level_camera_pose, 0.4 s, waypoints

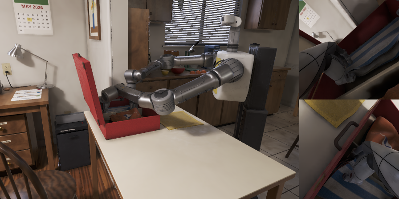R -114 480 1326, -26 88 39, 39 47 -79, 32, tips 15 27 134, 25 75 135, 6 74 135, -11 75 131. L -296 477 1232, -22 95 23, 42 31 -85, 32, tips 15 -27 134, 25 -75 135, 6 -75 135, -12 -75 132. Base. Camera 522, 1 30 95, 100 -3 0
R472620582474588539539547421032t500500500i500500500m500500500r500500500 L426619558478595523542531415032t500500500i500500500m500500500r500500500 B500500500

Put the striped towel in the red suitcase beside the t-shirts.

R476607574477591535538542418032t500499500m500502500 L431607550480596522541528413032m500499500
